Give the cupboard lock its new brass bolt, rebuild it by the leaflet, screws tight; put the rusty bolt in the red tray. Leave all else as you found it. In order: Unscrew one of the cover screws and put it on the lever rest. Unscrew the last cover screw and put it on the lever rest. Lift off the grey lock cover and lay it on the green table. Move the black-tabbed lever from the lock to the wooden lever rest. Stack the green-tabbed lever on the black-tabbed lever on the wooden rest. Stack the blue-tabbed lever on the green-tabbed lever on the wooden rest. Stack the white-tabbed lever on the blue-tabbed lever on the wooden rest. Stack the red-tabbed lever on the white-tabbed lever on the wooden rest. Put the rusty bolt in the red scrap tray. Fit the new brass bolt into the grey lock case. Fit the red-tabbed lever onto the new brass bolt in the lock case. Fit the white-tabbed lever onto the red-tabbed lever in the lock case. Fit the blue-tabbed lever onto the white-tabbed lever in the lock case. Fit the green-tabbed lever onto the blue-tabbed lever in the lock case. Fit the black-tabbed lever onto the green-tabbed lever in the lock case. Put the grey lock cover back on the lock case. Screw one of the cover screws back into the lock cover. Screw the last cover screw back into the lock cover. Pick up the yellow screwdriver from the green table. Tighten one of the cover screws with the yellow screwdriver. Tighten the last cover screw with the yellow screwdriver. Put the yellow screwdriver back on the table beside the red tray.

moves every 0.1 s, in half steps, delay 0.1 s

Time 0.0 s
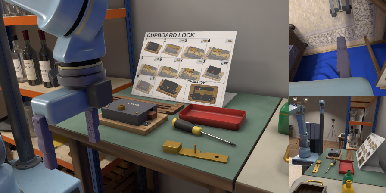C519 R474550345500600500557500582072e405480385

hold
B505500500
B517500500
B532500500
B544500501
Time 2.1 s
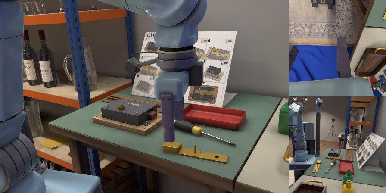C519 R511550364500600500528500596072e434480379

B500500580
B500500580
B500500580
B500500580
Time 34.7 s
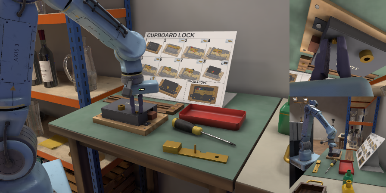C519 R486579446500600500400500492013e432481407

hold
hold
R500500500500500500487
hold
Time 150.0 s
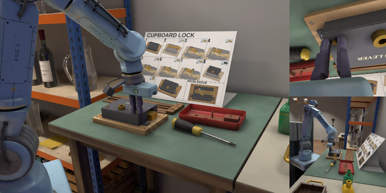C519 R486579446500600500419500558013e433480406

R507500492
R517502507
R523502522
R514500523
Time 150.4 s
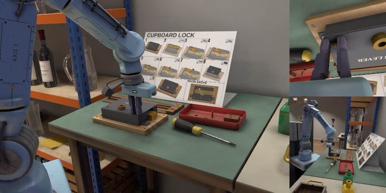C519 R486579445500600500419500558013e433481406

R494500513
R479500494
R476500476
R489500474499500502500
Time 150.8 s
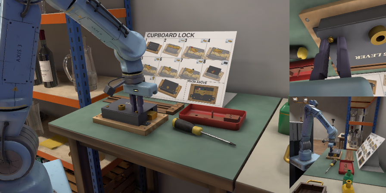C519 R486579447501600500419501558014e433481406

R509500484
R523500507
R524500524
R515500526
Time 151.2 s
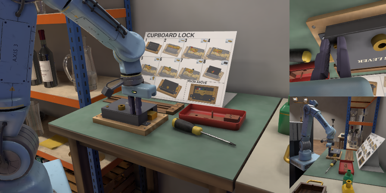C519 R485579445499600500419500558013e433481406

R495500515
R479500494
R478500476
R489500474
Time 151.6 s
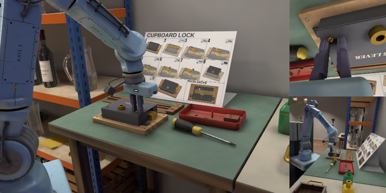C519 R486579447500600500419500558014e433481407

R507500483
R522500505
R526500525
R515500526
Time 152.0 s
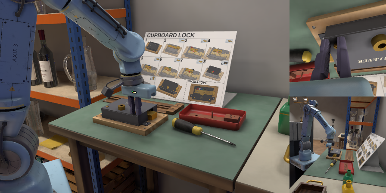C519 R485579445500600500419500558013e433480406

R495500515
R479500494
R476500476
R490500472
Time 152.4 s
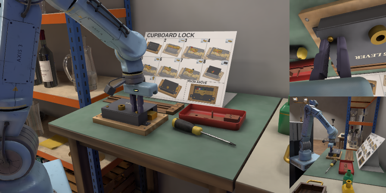C519 R486579447500600500419500558014e433481407

R509500484
R523500507
R526500525
R515500526
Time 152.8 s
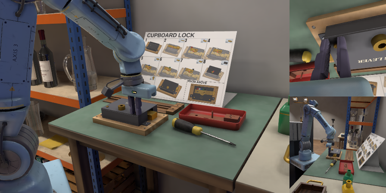C519 R485579444499600500419499558013e433481406

R495500515
R479500494
R476500476
R490500472
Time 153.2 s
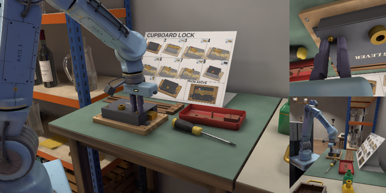C519 R486579448500600500419500558014e433481407

R509500484
R521500506
R526500525
R515500526
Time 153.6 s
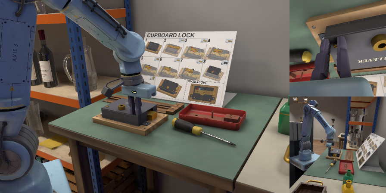C519 R485579445500600500419500558013e433481406

R495500515
R479500494
R476500476
R490500472
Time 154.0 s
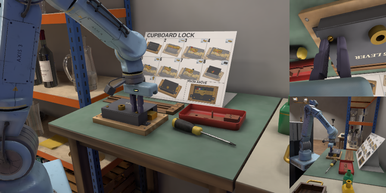C519 R486579447500600500419500558014e433481407

R507500483
R523500507
R526500525
R515500526
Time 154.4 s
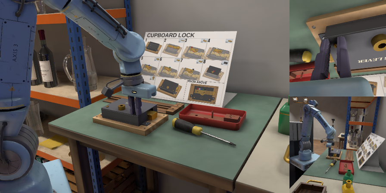C519 R485579445499600500419499558013e433481406

R495500515
R480500496
R477500480
R483500482
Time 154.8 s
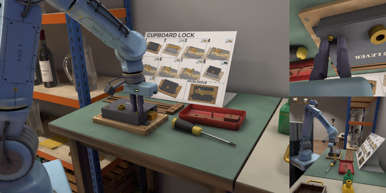C519 R486579448500600500419500558014e434481407

R492500493
hold
R496500501
R497500501
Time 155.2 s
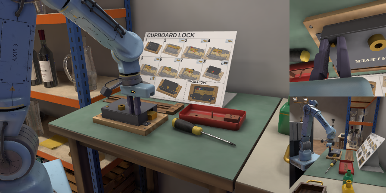C519 R484579445500600500419500558014e431480406

R506500495
R515500492
R522500505
R521500519
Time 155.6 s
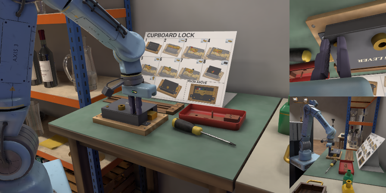C519 R485579445500600500419500558013e432480406

R512500523
R495502515
R482500499
R479498481
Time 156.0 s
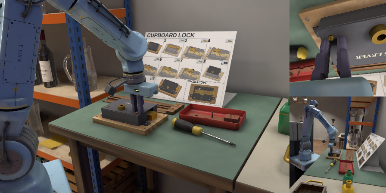C519 R486579448500600500419500558013e435481407

R492500485
R507500498
hold
hold
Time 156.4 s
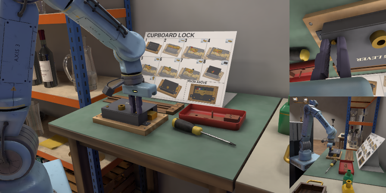C519 R486579446500600500419500558013e433481406

R500500500
hold
R500498500
R500492500
R504484501500502500537
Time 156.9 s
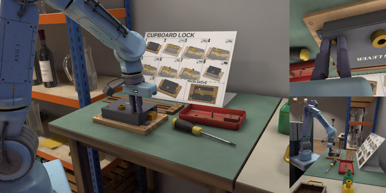C519 R486579446500600500419500558013e433481406

R517476499500518500500
R533474495500538500500
R550484493500560500500
R563494492500576500500e543512503
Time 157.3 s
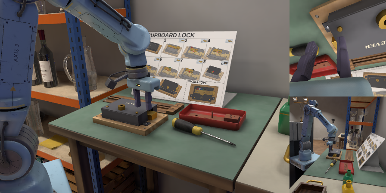C519 R491574446500600500432500573043e433481406

R571500493500582500500
R571502493500582500500
R569502494500584500500
R569502492500584500500
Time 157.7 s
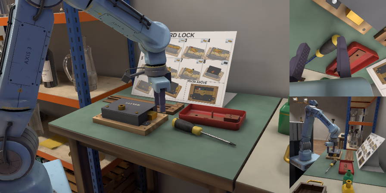C519 R504573444500600500480500598050e443484408

R569500492500582500500
R569502492500582500500
R565506493501576498500
R554512494500564500500
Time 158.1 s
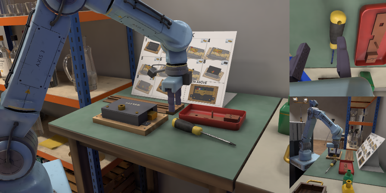C519 R519573443500600500542500591050e453488412

R535520496500542500500
R517526499500520500500
R504518499500506500500
hold
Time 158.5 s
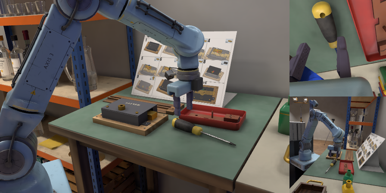C519 R527577442500600500570500572050e459492415

hold
hold
R500514500501500498500
R499530502
R499542502
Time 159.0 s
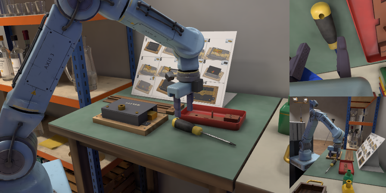C519 R528579442500600500570500571050e460493415

R499546502
R500544500
R498536499
R495522496
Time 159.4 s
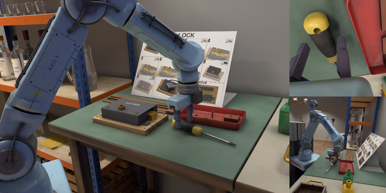C519 R528589442500600500570500571050e463495417

R492508493
hold
hold
hold
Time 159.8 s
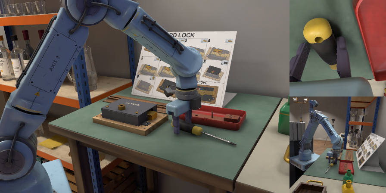C519 R526592441500600500570500571050e464495417

R501498498500500500460
R501500498500500500460
R500500500500500500460
R500500500500500500463
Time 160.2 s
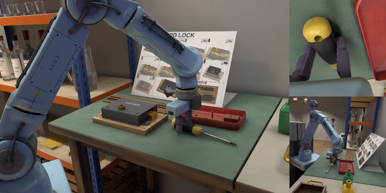C519 R526592441500600500570500571034e464495417

hold
hold
hold
hold
R500482500
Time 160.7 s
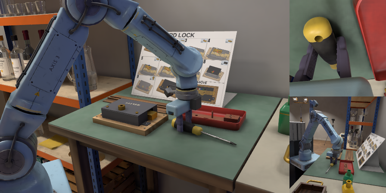C519 R526592441500600500570500571033e464495417

R498460499
R490432497499494504500e474480482
R476414495498486508500
R450410487499468518500
